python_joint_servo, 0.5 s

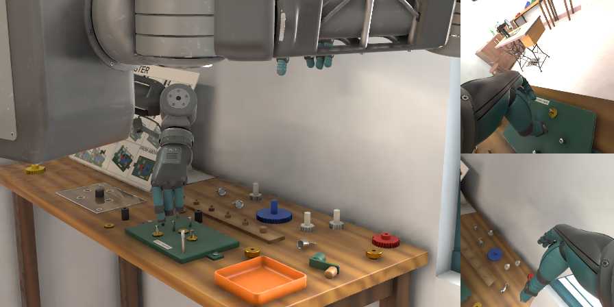R joints 88 47 -74 120 -119 91 -111, 514 -130 1134, 0 0 -100, 100 0 0, 96, tips 15 -12 123, 21 106 124, 4 106 125, -13 107 122. L joints 70 34 -96 93 111 -75 -97, 389 75 846, -1 0 -100, 86 51 -1, 17, tips 17 -25 107, 17 -69 108, 7 -43 74, -10 -40 66. Torso joints 370. Base. Camera -546 -700 1278, 80 54 -24, 56 -83 -1
right.servo_j([1.542, 0.813, -1.294, 2.090, -2.076, 1.590, -1.934])
right.gripper.move(0.096)
right.move_thumb(0.015, -0.012, 0.123)
right.move_index(0.021, 0.106, 0.124)
right.move_middle(0.004, 0.106, 0.125)
right.move_ring(-0.013, 0.107, 0.122)
left.servo_j([1.230, 0.587, -1.681, 1.630, 1.937, -1.315, -1.691])
left.gripper.move(0.017)
left.move_thumb(0.017, -0.025, 0.107)
left.move_index(0.017, -0.069, 0.108)
left.move_middle(0.007, -0.043, 0.074)
left.move_ring(-0.010, -0.040, 0.066)
torso.move(0.370)
base.move(0.000, 0.000, 0.000)

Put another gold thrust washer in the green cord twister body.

right.servo_j([1.543, 0.813, -1.294, 2.090, -2.074, 1.590, -1.935])
left.servo_j([1.273, 0.453, -1.726, 1.535, 1.920, -1.515, -1.970])
left.move_thumb(0.017, -0.024, 0.107)
left.move_index(0.017, -0.068, 0.108)
base.move(0.000, 0.000, -0.001)
